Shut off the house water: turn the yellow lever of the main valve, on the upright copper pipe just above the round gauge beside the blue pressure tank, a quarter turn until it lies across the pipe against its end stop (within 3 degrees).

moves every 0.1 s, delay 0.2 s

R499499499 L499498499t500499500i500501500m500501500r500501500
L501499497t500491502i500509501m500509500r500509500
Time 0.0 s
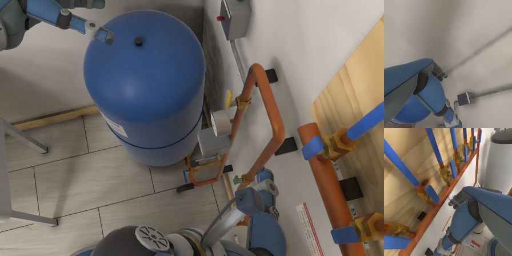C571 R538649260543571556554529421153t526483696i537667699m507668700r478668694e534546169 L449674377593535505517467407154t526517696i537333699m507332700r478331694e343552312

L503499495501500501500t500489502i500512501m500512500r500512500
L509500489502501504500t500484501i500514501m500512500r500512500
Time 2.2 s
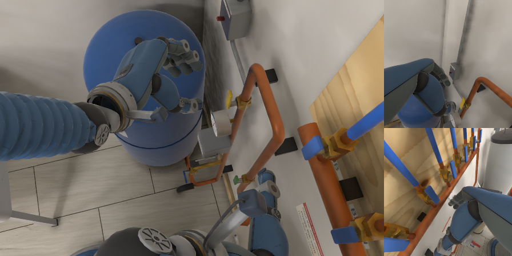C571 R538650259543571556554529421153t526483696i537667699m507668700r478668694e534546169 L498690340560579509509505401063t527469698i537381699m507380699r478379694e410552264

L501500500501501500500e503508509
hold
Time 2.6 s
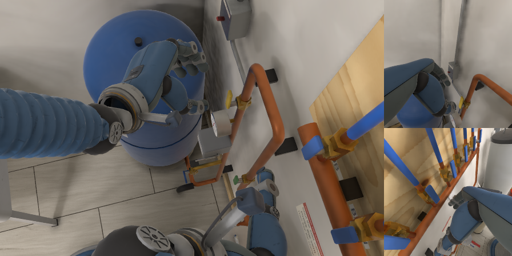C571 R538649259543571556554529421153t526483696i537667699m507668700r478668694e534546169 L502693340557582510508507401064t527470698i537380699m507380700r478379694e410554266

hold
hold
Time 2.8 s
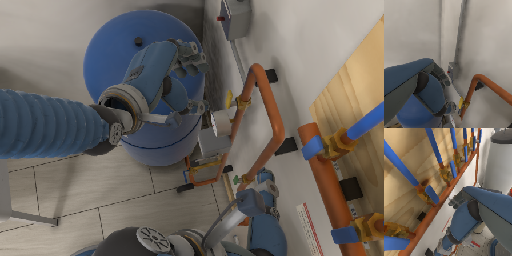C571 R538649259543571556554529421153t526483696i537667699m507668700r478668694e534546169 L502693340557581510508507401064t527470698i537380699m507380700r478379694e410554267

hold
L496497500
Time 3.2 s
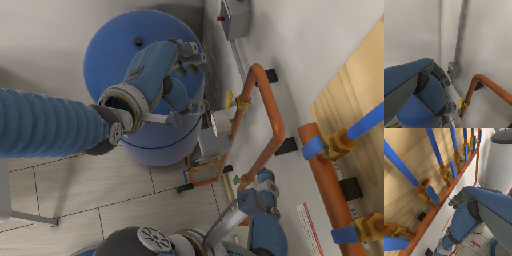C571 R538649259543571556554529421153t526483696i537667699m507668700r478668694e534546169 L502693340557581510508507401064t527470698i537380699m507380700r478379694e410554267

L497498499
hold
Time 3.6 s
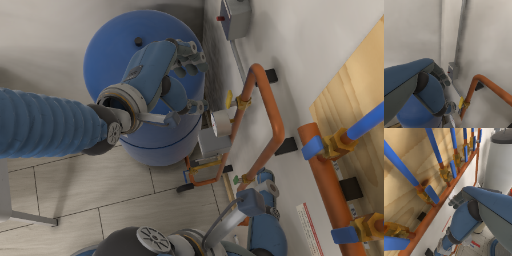C571 R538649259543571556554529421153t526483696i537667699m507668700r478668694e534546169 L502692340557581510508507401064t527470698i537380699m507380700r478379694e410554267

L507504501t500495501i500504501m500505500r500505500e506512511
L516509502t500495500i500505500m500505500r500505500e507519521
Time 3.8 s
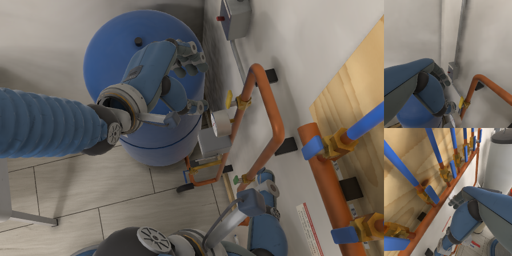C571 R538649259543571556554529421153t526483696i537667699m507668700r478668694e534546169 L502692340557581510508507401064t527470698i537380699m507380700r478379694e410554267

L522514503t500494500i500507500m500505500r500505500e506526531
L526519503t500495500i500507500m500505500r500505500e505532540
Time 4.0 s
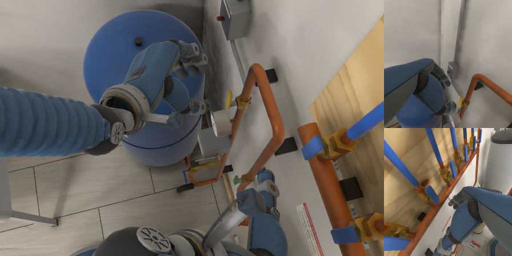C571 R538649259543571556554529421153t526483696i537667699m507668700r478668694e534546169 L503693340557581510507507401058t527467698i537383700m507383700r478382694e410555268

L525521503i500506500m500505500r500505500e503536544
L523521503t500496500i500507500m500505500r500505500e503538543
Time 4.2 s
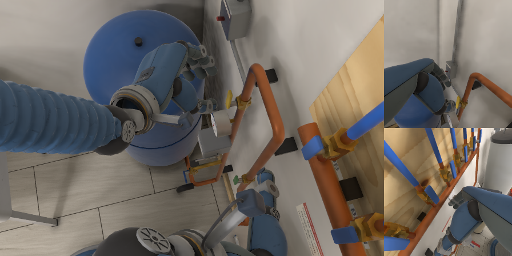C571 R538649259543571556554529421153t526483696i537667699m507668700r478668694e534546169 L508696341557582510508507401052t527464698i537387700m507386700r478385694e411558273

L519519503t499495500i500507500m500505500r500505500e502538539
L515517502t499495500i500506500m500505500r500505500e501536535
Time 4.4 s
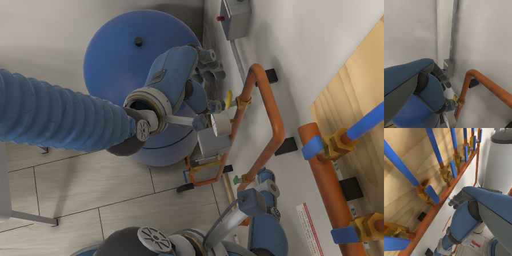C571 R538650259543571556554530421153t526483696i537667699m507668700r478668694e534546169 L513700342556582510508507401046t527462698i537391700m507389700r478388694e411563279

L512514501t500495500i500507500m500505500r500505500e498533533
L507510501t500495500i500507500m500505500r500505500e497528528
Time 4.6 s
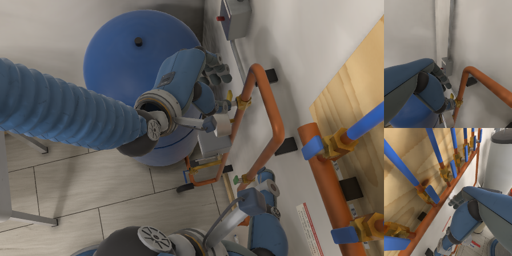C571 R538650259543571556554530421153t526483696i537667699m507668700r478668694e534546169 L516704343556582510508507401039t527459698i537395700m507393700r478392694e411568285

L504506501t500494500i500507500m500505500r500505500e497522522
Lt500495500i500507500m500505500r500505500e498515514
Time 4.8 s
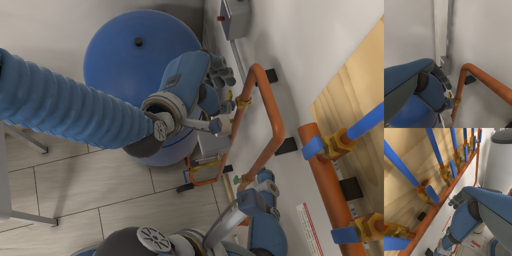C571 R538649259543571556554530421153t526483696i537667699m507668700r478668694e534546169 L518706343556582510508507401034t526456698i537398700m507395700r478394694e411573290

Lt500494500i500507500m500505500r500505500
Lt500494500i500507500m500505500r500505500
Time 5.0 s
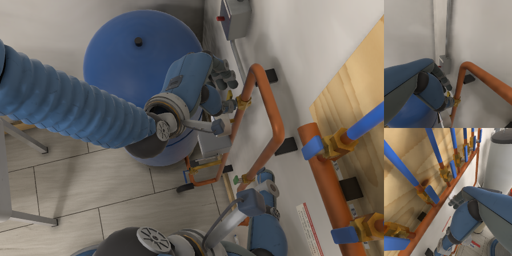C571 R538649259543571556554530421153t526483696i537667699m507668700r478668694e534546169 L520708343557582510508507401027t527453698i537403700m507398700r478397694e410576294

Lt500499500i500507500m500505500r500505500
Lt500501499i500507499m500505500r500505500
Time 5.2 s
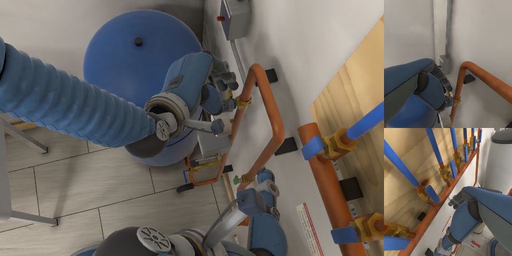C571 R538649259543571556554529421153t526483696i537667699m507668700r478668694e534546169 L520708343557581510508507401019t527450699i537408700m507402700r478401694e410577296

Li500502499m500505500r500505500
L499499497503500500500m500505500r500505500e505509501
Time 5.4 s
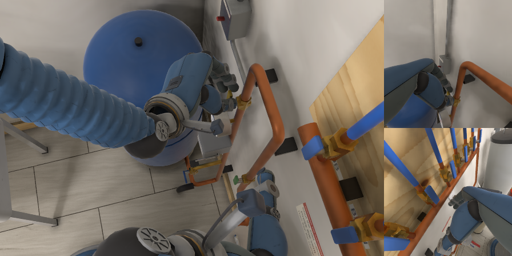C571 R538649259543571556554529421153t526483696i537667699m507668700r478668694e534546169 L520708343557581510508507401016t526449699i537410701m507404700r478403694e409577296

L500498493506500501500m500506500r500505500e508512500
L501499486513500503500m500506500r500505500e514520498
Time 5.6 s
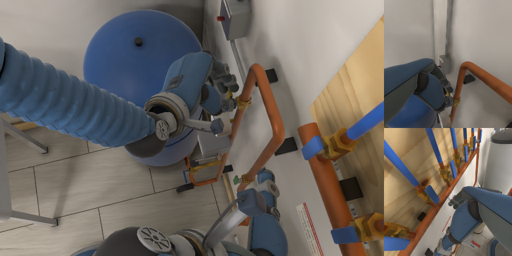C571 R538649259543571556554529421153t526483696i537667699m507668700r478668694e534546169 L520708343557581510508507401015t526451698i537412700m507407700r478407694e409577296

L502501480519500504500t500499500i500502499m500502499r500506500e520529496
L503504476523500505500t500494499i500505498r500506500e524539496
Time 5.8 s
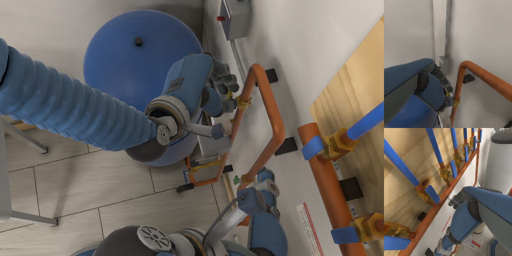C571 R538649260543571556554529421153t526483696i537667699m507668700r478668694e534546169 L520708343557581513507511401014t526450698i537411700m507411700r478411694e410578296

L504507474524500505500t501490498i500509497m500503497e525546497
L504509475523500506500t501487497i499511497m500504498e525551497
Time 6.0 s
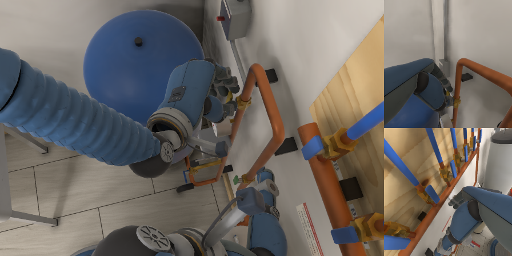C571 R538649260543571556554529421153t526483696i537667699m507668700r478668694e534546169 L520708341554581523507523403014t526450698i537409701m507411701r478414694e412581295

L504511476523501505500e524557498
L503513478523501505500m500505498r500501500e523560496
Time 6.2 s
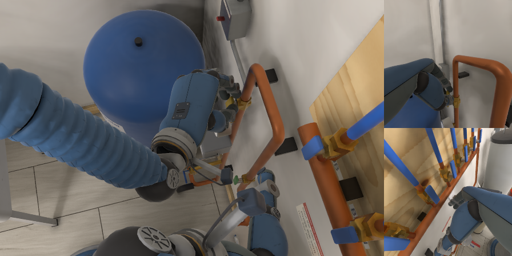C571 R538650259543571556554529421153t526483696i537667699m507668700r478668694e534546169 L521708338552579532506534406010t527446697i537410700m507411700r478417694e417587294

L502516479524501504500i500511496e523566493
L502518480524501505500e520570493
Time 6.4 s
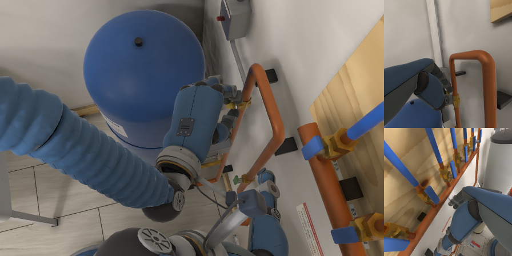C571 R538649259543571556554530421153t526483696i537667699m507668700r478668694e534546169 L522710335549576543505547412008t526445697i537411701m507411700r478417694e421595293

L502521481523501505500e514577497
Re503503502 L501522483523500505500i499509497e507581500
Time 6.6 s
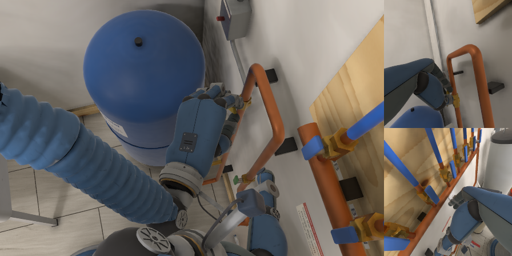C571 R538649259543571556554529421153t526483696i537667699m507668700r478668694e534546169 L523712332546569556502563422008t526445697i538411700m507411699r478418694e424604292

L501523486523501504500e502585500
L500525488523501504500e498583496
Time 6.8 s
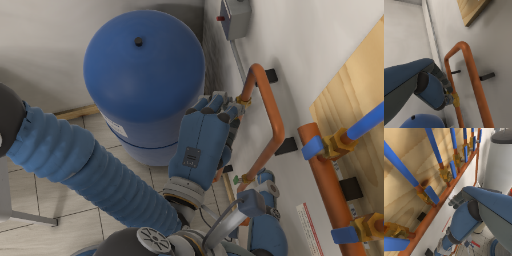C571 R538649259543571556554530421153t526483696i537667699m507668700r478668694e534546169 L523714329543562566499573432008t526445697i538412700m507411699r478418694e427615291

L499526490523502504500e495582493
L498527493523502504500e492580490
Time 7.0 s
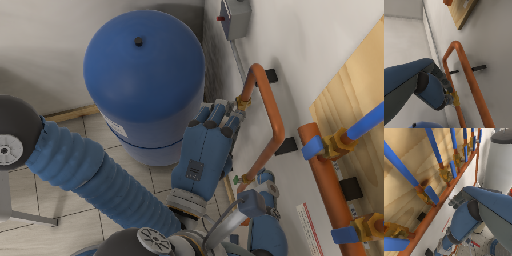C571 R538650259543571556554530421153t526483696i537667699m507668700r478668694e534546169 L524717327541553574497582443008t526445697i538413700m506411699r478418694e428628291

L498528495523502504500e489578487
L497528498523502505500e487575484
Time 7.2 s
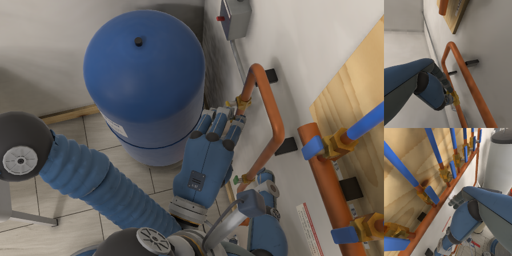C571 R538649259543571556554530421153t526483696i537667699m507668700r478668694e534545170 L524719326539543581494589456008t526445697i538413700m506410699r478418694e428641290

L496527500522502505500e484570482
L496525502519502505500e484560482
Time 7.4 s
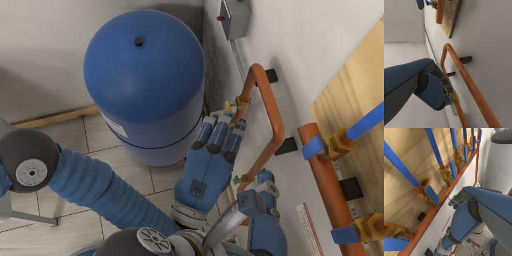C571 R538650259543571556554529421153t526483696i537667699m507668700r478668694e534546170 L525723325538532587492595469008t526445697i538413700m506409700r478418694e426654288

L495522504515502504500e484550484
L495517505509502503500e488535489
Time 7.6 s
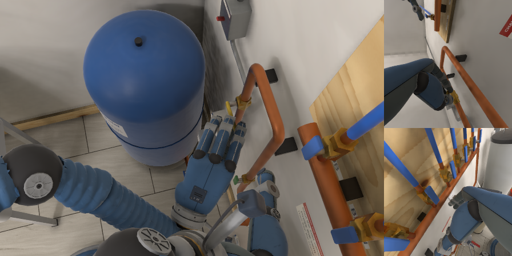C571 R538649259543571556554530421153t526483696i537667699m507668700r478668694e534546170 L525726324537520591488598484008t525445697i538413700m506409700r478418694e424665284

L495515505505502502500e490524493
L496513505
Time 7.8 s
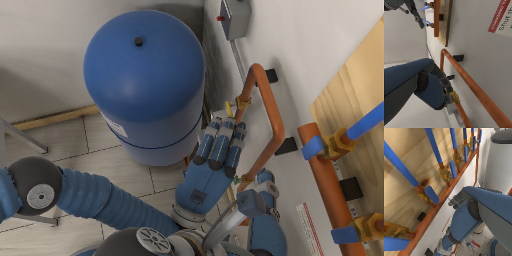C571 R538649259543571556554530421153t526483696i537667699m507668700r478668694e534546170 L525727324537512592487599492008t526443697i538410701m506408700r478418694e422674281

hold
hold
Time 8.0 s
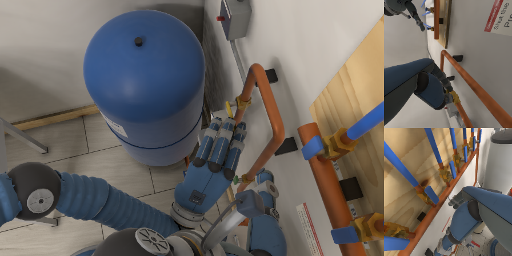C571 R538649259543571556554529421153t526483696i537667699m507668700r478668694e534546170 L524728324537507593486599498008t527440696i538407701m506406701r478418694e421678279

hold
L496510505t500497499i499511497m501508498
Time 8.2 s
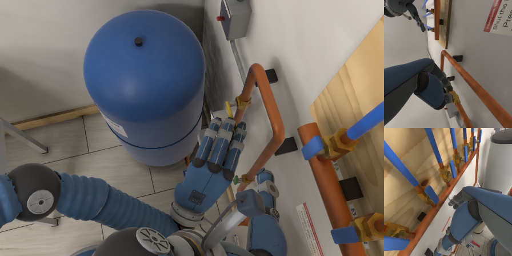C571 R538649259543571556554529421153t526483696i537667699m507668700r478668694e534546170 L524728324538506592486599499008t527440696i538406702m506406701r478418694e420679279

L494510504t500499500i500504499m500503499e494508502
L491510502t500501500i500499500m500499500r500499500e491508506
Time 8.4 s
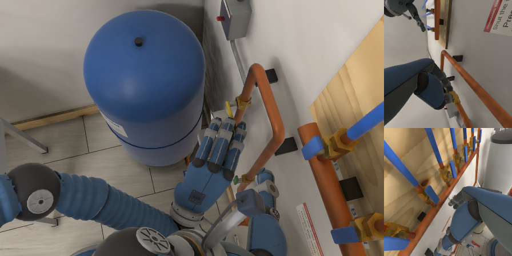C571 R538649259543571556554529421153t526483696i537667699m507668700r478668694e534546170 L524728324538506592486599499008t527439696i538406702m506406701r478418694e420679279

L486508499t500503500i500500499m500499499r500497500e489507510
L477505492t500505501i499502499m501500499r500496500e487505515
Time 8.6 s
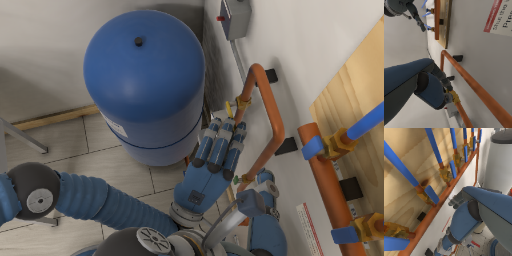C571 R538649259543571556554529421153t526483696i537667699m507668700r478668694e534546170 L524729324538507592486599498010t527439696i539403703m505403702r478418694e420679279

L467503484499500501500t500505500i499504498m501501498r500495500e477511523
L460502477t500514501i498496496m501494497r500480501e463526527
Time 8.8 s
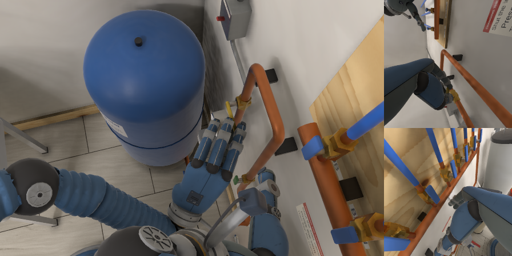C571 R539650260543571556554530421153t526483696i537667699m507668700r478668694e534546170 L523730324538508592485599497018t527441696i540395704m505398703r478416694e419680281

L458500474t500523502i497492496m501485499r500471501e453538524
L462499476t500529502i497482495m501479499r500469500e452543515
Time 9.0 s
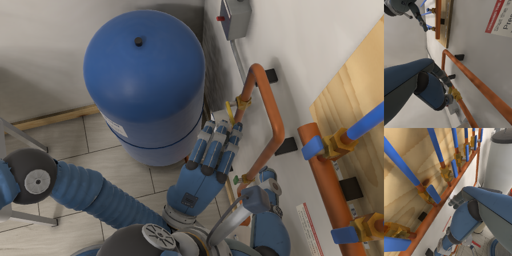C571 R539650260543571556554530421153t526483696i537667699m507668700r478668694e534546170 L520730323538509592484599497023t527443696i541388704m506401701r478414694e416680286

R499498499 L466496479t500519501i498486499m501484500e456540508
L468499479i499495500r500489499e460536504
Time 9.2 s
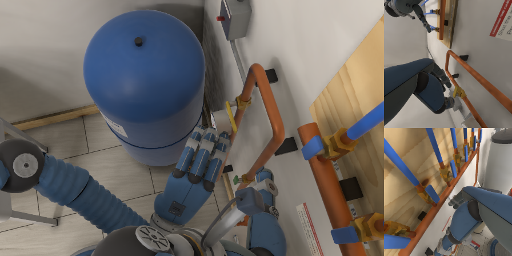C571 R537649260543571556554530421153t526483696i537667699m507668700r478668694e533546169 L511731317537512592483598494046t527459698i538385700m507389700r478392695e408685292

R501500501 L474499483m500497500e469528501
L480499488e479520498
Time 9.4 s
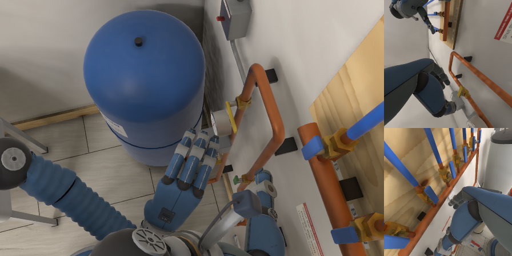C571 R537649259543571556554530421153t526483696i537667699m507668700r478668694e534546169 L506730314537512592483598494067t527471698i537376699m507380700r478381694e400691294

L488498494
R497498499 L493498498502500498500i500501500
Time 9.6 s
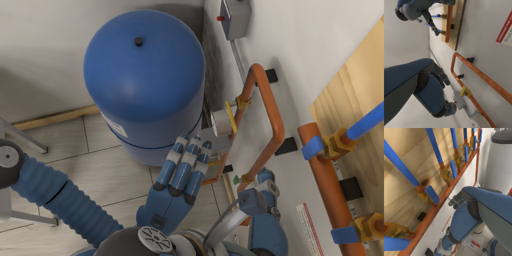C571 R538650259543571556554530421153t526483696i537667699m507668700r478668694e534546169 L501730310537512592483598495071t527473698i536376700m507377700r478376694e393696296

hold
hold
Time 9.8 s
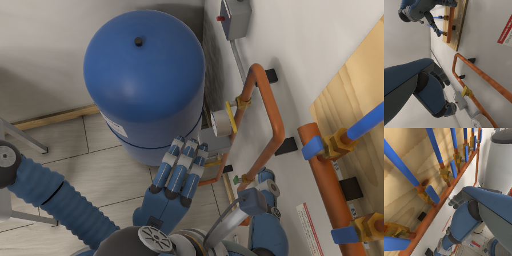C571 R538649259543571556554530421153t526483696i537667699m507668700r478668694e534546169 L499730309538510592484599496071t527473698i536377700m507377700r478376694e391698296

L499499499
hold
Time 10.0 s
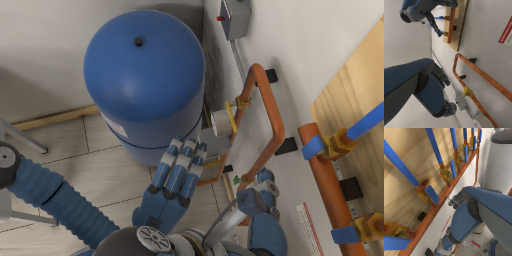C571 R538649259543571556554529421153t526483696i537667699m507668700r478668694e534546169 L499730309538509592485599496071t527473698i536377700m507377700r478376694e390699295

hold
hold
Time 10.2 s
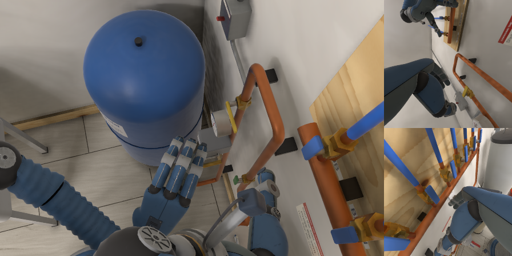C571 R538650259543571556554529421153t526483696i537667699m507668700r478668694e534546169 L499730309538509592485599497071t527473698i536377700m507377700r478376694e390699295

L499499498
hold
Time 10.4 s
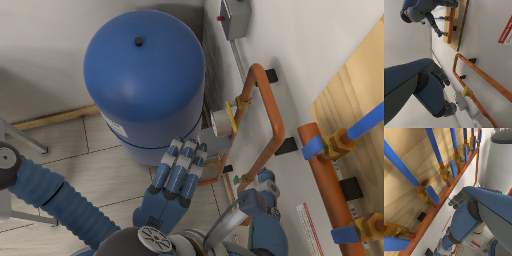C571 R538649259543571556554529421153t526483696i537667699m507668700r478668694e534546169 L499730309538509592485599497071t527473698i536377700m507377700r478376694e391699295

hold
L498498500
